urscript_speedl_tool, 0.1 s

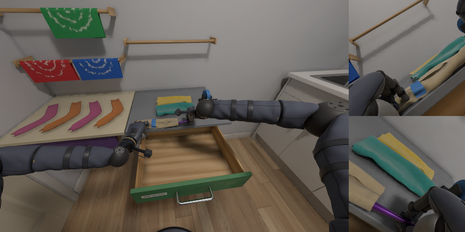R 87 435 482, -2 99 12, -12 -12 98, 0, tips 14 45 123, 24 49 125, 6 51 124, -10 43 56, -22 42 51. L -148 455 439, 16 74 66, -10 67 -73, 20, tips 15 -24 124, 15 -73 125, 6 -43 74, -10 -40 66, -21 -39 60. Base. Head 0 39. Camera 1256, 0 63 78, 100 0 0

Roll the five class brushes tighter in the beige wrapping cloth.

speedl(in_tool([0.000, 0.000, 0.000, 0.00, 0.00, 0.00]), a=5) # right
rq_move(255) # right
set_thumb([0.000, 0.000, 0.000]) # right
set_index([0.000, 0.000, 0.000]) # right
set_middle([0.000, 0.000, 0.000]) # right
set_ring([0.000, 0.000, 0.000]) # right
set_little([0.000, 0.000, 0.000]) # right
speedl(in_tool([0.000, 0.000, 0.000, 0.00, 0.00, 0.00]), a=5) # left
rq_move(211) # left
set_thumb([0.000, -0.036, -0.003]) # left
set_index([0.008, -0.020, -0.001]) # left
set_middle([0.000, 0.000, 0.000]) # left
set_ring([0.000, 0.000, 0.000]) # left
set_little([0.000, 0.000, 0.000]) # left
set_base([0.000, 0.000, 0.00])
set_head([0.00, 0.00])
